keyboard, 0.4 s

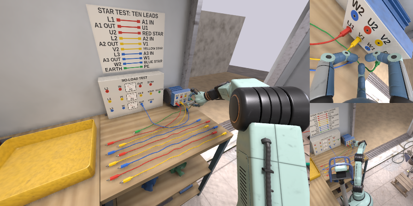R 247 381 652, -46 65 60, 75 -8 66, 19, tips 0 -18 132, 15 9 133, -15 9 133. Base. Head -24 30. Camera 1307, 0 51 86, 100 0 0

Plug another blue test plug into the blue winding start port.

> d16 r8 s24 k3 e14 l12
